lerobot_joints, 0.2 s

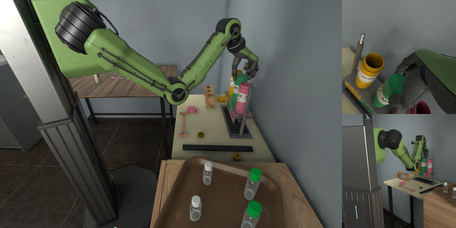R joints 42 4 95 -102 8, 634 -191 1008, -1 3 -100, 99 -16 -2, 44, tips 15 17 124, 25 75 125, 4 76 125, -10 43 56. Torso joints 702. Base. Camera 106 -739 1292, 28 79 -55, 93 -37 -6
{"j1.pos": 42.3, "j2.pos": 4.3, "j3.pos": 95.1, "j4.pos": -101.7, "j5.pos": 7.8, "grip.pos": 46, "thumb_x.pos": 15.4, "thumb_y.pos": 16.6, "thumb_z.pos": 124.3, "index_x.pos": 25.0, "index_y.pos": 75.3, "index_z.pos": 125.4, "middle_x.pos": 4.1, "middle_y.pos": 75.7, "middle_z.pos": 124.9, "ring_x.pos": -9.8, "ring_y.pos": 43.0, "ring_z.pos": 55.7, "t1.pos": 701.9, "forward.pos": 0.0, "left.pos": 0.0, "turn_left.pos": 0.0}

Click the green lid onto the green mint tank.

{"j1.pos": 42.2, "j2.pos": 4.2, "j3.pos": 94.8, "j4.pos": -102.4, "j5.pos": 7.7, "grip.pos": 48, "thumb_x.pos": 15.4, "thumb_y.pos": 15.0, "thumb_z.pos": 124.3, "index_x.pos": 25.1, "index_y.pos": 77.4, "index_z.pos": 125.4, "middle_x.pos": 4.1, "middle_y.pos": 77.8, "middle_z.pos": 124.8, "ring_x.pos": -9.8, "ring_y.pos": 43.1, "ring_z.pos": 55.6, "t1.pos": 701.4, "forward.pos": 0.0, "left.pos": 0.0, "turn_left.pos": 0.0}
